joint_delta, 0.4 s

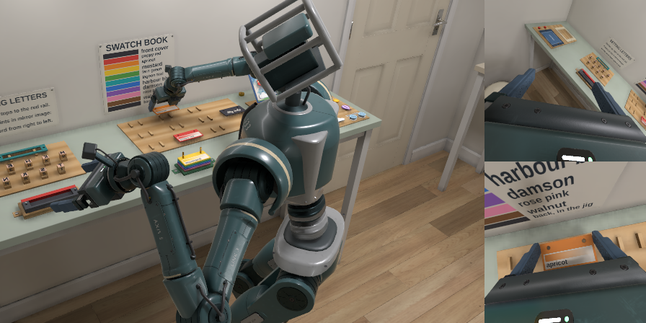R joints 91 50 -107 72 -119 58 69, 646 -437 55, 49 -33 -80, -55 -84 1, 99. L joints -15 62 65 136 77 -86 -149, 367 429 315, 88 0 -48, 9 -98 17, 110. Torso joints 375. Base. Camera -222 1080 934, 27 -79 -54, -93 -37 7

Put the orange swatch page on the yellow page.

R561550515668479617573487 B500500500
